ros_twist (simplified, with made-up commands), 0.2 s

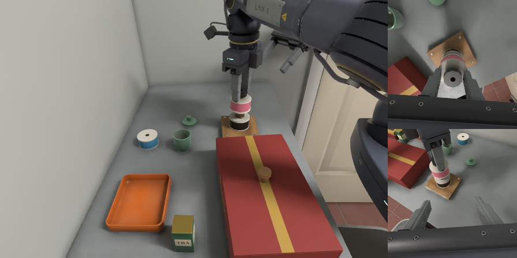R 392 -275 157, 59 45 -67, 61 -79 0, 78. L 486 -159 125, 0 0 -100, -52 -85 0, 39. Base. Camera 528 408 415, 13 -80 -58, -99 -11 -6

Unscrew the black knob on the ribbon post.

right_twist: {linear: {x: 0.000, y: 0.000, z: 0.000}, angular: {x: 0.00, y: 0.00, z: 0.00}}
right_gripper: {position: 0.078}
left_twist: {linear: {x: 0.000, y: -0.002, z: 0.000}, angular: {x: 0.02, y: 0.00, z: -0.22}}
left_gripper: {position: 0.039}
cmd_vel: {linear: {x: 0.000, y: 0.000}, angular: {z: 0.00}}
